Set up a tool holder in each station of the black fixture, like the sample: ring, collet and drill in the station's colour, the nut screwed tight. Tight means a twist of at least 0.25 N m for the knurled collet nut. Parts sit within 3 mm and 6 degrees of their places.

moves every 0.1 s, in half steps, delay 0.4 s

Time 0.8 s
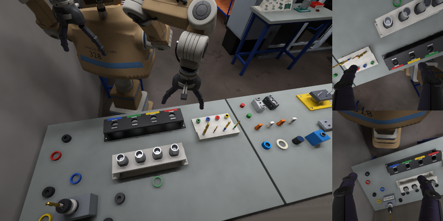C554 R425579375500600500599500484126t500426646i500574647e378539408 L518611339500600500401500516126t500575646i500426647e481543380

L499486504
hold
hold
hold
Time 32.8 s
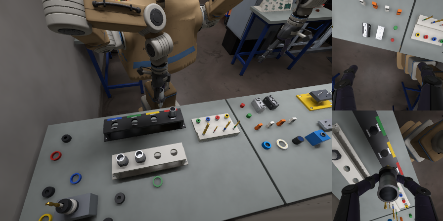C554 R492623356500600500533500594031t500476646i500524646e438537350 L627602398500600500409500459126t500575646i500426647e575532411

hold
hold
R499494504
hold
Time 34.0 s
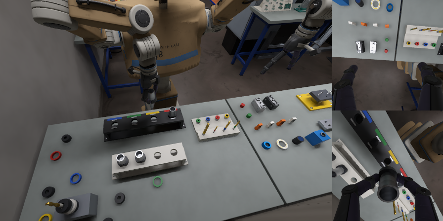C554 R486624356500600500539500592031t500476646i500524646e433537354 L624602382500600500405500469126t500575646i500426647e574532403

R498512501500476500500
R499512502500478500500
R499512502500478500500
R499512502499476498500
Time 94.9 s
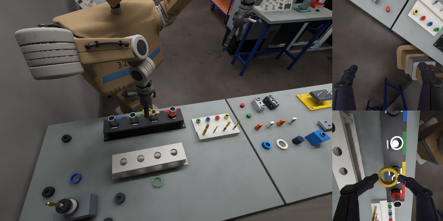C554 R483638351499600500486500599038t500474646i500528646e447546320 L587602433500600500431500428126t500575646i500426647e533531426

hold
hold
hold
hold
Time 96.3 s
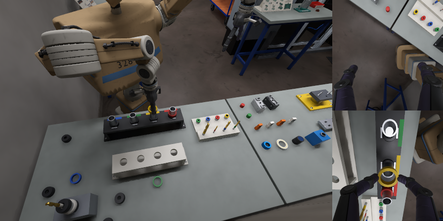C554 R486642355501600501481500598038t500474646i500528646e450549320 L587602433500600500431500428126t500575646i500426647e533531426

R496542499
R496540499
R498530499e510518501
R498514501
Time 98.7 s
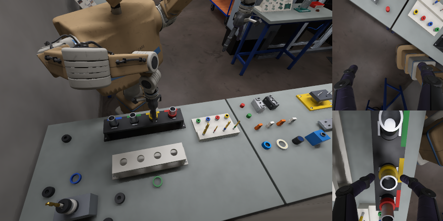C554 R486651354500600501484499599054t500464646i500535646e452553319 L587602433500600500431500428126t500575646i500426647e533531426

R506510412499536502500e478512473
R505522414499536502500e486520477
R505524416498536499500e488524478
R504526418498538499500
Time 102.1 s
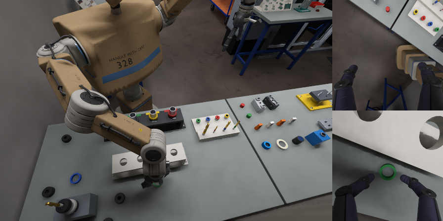C554 R493675283500600501586500551055t500464646i500535646e449582308 L587602432500600500431500428126t500575646i500426647e532531426

hold
R495500503
Rt500505500i500496500
hold
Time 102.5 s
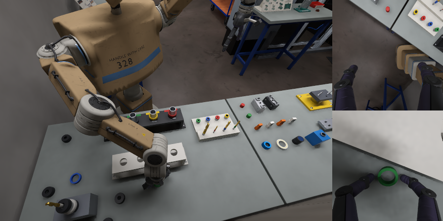C554 R493682282500600500586500551055t500464646i500535646e450588309 L587602432500600500431500428126t500575646i500426647e532531426

R495500503500500500500
Rt500505500i500496500
Ri500496500
Rt500505500
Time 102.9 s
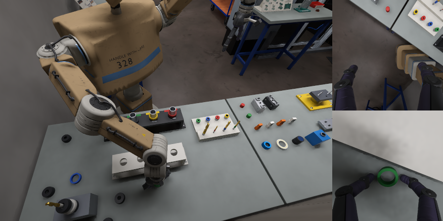C554 R493682282500600500586500551054t500464646i500535646e450588309 L587602433500600500431500428126t500575646i500426647e533532426

Rt500505500i500501500
hold
Rt500505500
Rt500505500
hold
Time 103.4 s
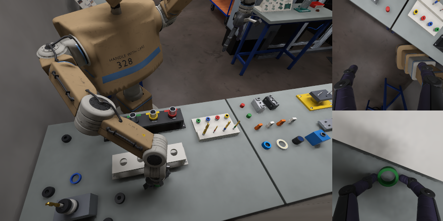C554 R493682282500600500586500551044t500472646i500532646e450588309 L587602433500600500431500428126t500575646i500426647e533532426

Rt500501500i500499501
Rt500507498i500489499
Rt500513495i500479495
Rt500518493i500473492
hold
Rt500517494i500473492
hold
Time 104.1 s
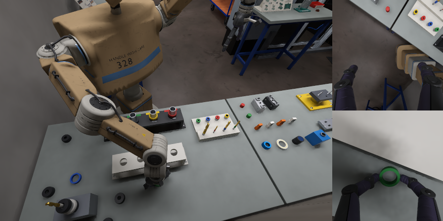C554 R493681282500600500586501551041t500475646i500533646e450588309 L587602432500600500431500428126t500575646i500426647e533532426

hold
R493486502
R493472502
R495452505
R496436507
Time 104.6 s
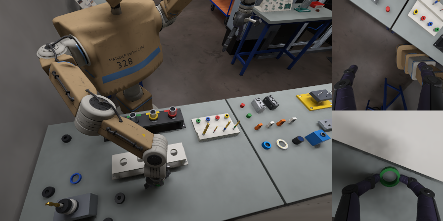C554 R494682282500600500586500551038t500477645i500531646e450588309 L587602433500600500431500428126t500575646i500426647e533531426

R497420512
R497416518
R496414528
R497418539
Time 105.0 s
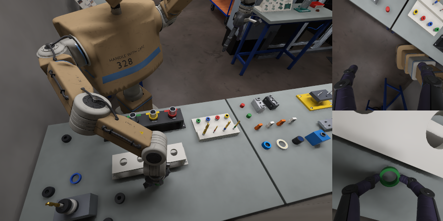C554 R493673283500600499586500551038t500477645i500531646e448581307 L587602432500600500431500428126t500575646i500426647e532531426

R499426556e493442509
R500438573e494440513
R500454589e498450516
R499468599e505464518
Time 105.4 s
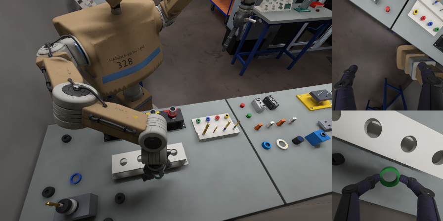C554 R494655288500600499586500551038t500477645i500531646e444570305 L586602432500600500431500428126t500575646i500426647e532531426

R500476604e511468522
R501478606
R502482604
R501480606e526476534
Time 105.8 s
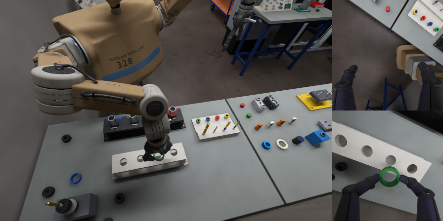C554 R494646302500600499586500551038t500477645i500531646e442560307 L586602433500600500431500428126t500575646i500426647e533531426

R500480604e526472539
R500480604e530482540
R502484602e535492539
R501490594e535496539
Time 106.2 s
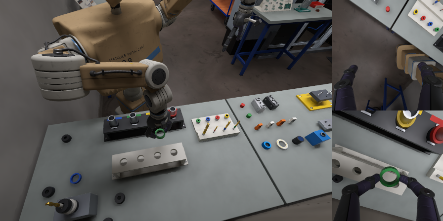C554 R495641327500600499586500551038t500477645i500531646e446553313 L587602432500600500431500428126t500575646i500426647e533532426

R500498573
R500506546
R498506522
hold
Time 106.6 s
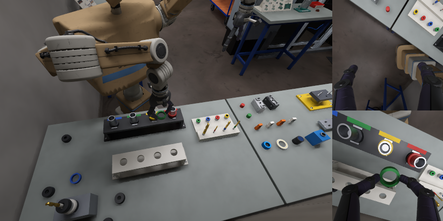C554 R496638349500600499586501551038t500477645i500531646e453549322 L587602433500600500431500428126t500575646i500426647e533531426

hold
hold
hold
hold
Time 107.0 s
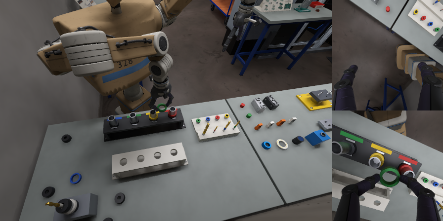C554 R496639355500600499586500551038t500477645i500531646e455550325 L587602433500600500431500428126t500575646i500426647e533531426

R496496499
R497496497
hold
R496498499
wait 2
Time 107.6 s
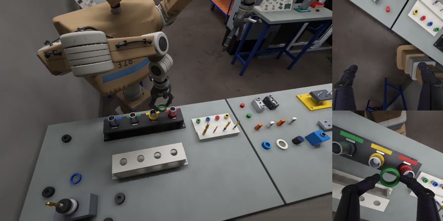C554 R496639355500600500586500551038t500477645i500531646e455550325 L587602433500600500431500428126t500575646i500426647e533531426

B499500496
B496500484
B493500468
B490499453
B487499440
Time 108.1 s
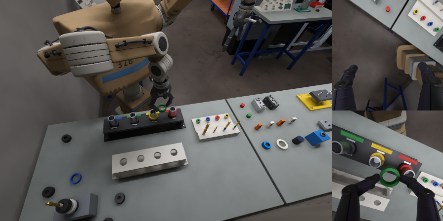C554 R496639355500600500586500551038t500477645i500531646e455550325 L587602432500600500431500428126t500575646i500426647e533531425

B485500434
B485500433
B485499435
Rt500516495 B487499444
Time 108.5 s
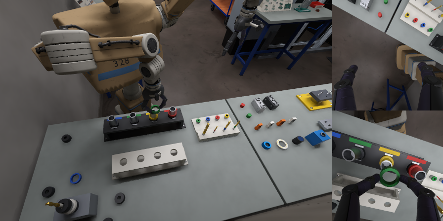C554 R486639352500600500591500541038t500477645i500531646e445550326 L585602420499600500423500436126t500575646i500426647e530531420

B490500456
B494500473
hold
hold
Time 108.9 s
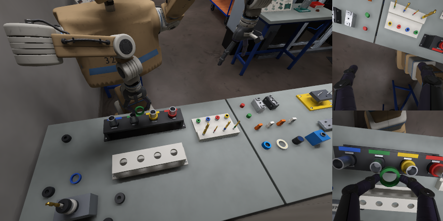C554 R466639350500600500598500521038t500477645i500531646e418550335 L577602396500600500412500453126t500575646i500426647e523531406

hold
hold
hold
hold
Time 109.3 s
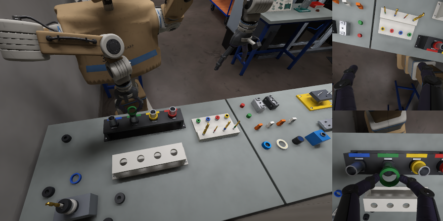C554 R462639350500600500599500517038t500477646i500531646e412550337 L574602390500600500409500458126t500575646i500426647e521531403

hold
R498496501500484500500
R498494499500466500500
R498492499500446500500
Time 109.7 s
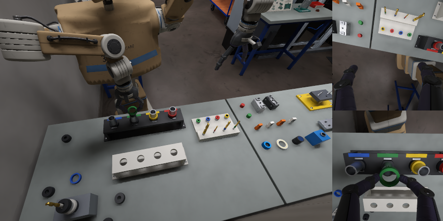C554 R462639350500600500599500517038t500477646i500531646e413550337 L574602390500600500409500458126t500575646i500426647e521531403

R498492499501434498500
R498492499501426498500
R496494499500424500500
R498496499500422500500e503484511
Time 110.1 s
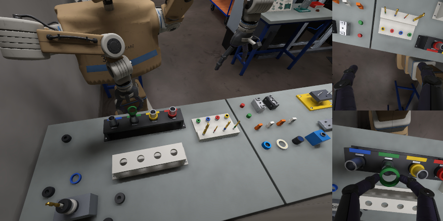C554 R462639350500600500594500533038t500477646i500531646e413550338 L574602390500600500409500458126t500575646i500426647e521531403

R498500499500424500500
R498502499500426500500
R496504499500428500500
R496504499501426498500
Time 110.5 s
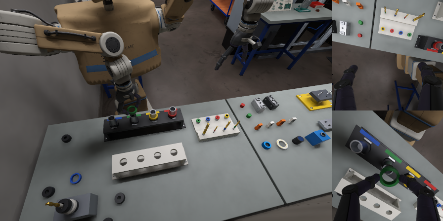C554 R462638350500600500563500577038t500477646i500531646e412547339 L574602390500600500409500458126t500575646i500426647e521531403

R498504501501432498500e504492509
R497510503500448500500
R497514503500468500500
R498508501500484500500
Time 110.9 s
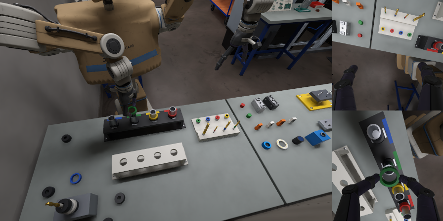C554 R462639349500600500507500600038t500477646i500531646e413545341 L574602390500600500409500458126t500575646i500426647e521531403

hold
R496498501
hold
hold
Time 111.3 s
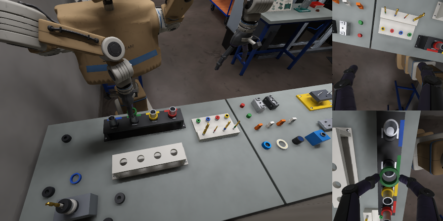C554 R462641350500600501480499598038t500477646i500531646e414544342 L574602390500600500409500458126t500575646i500426647e521531403

R498498501
R498506501
R498518501502500501500
R498524501
R498524501
R498528501
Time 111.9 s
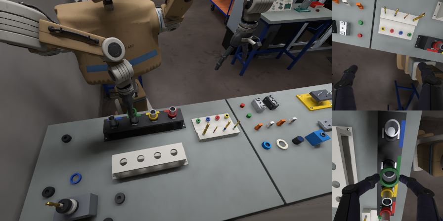C554 R462642349500600500479499598038t500477646i500531646e414545342 L574602390500600500409500458126t500575646i500426647e521531403

R498538501
R498542501
R498536501
R496522501
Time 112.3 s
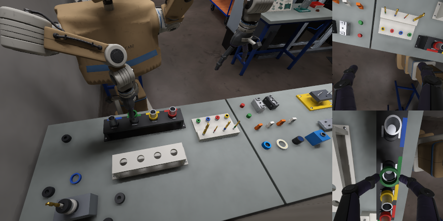C554 R462647349499600501479498598038t500477646i500531646e415548341 L574602390500600500409500458126t500575646i500426647e521531403

R496508501
hold
R498498501
hold
